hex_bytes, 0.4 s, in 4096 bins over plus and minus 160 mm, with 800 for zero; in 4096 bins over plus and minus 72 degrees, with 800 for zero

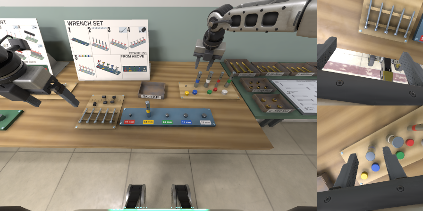R 211 304 499, 7 97 24, 96 0 -28, 44. L -314 261 231, 0 99 17, 100 0 -1, 110. Base. Head 0 50. Camera 429, 0 77 64, 100 0 0

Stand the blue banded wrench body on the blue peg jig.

7C47FB8AA80080080099F800800800800800800000800800800800800
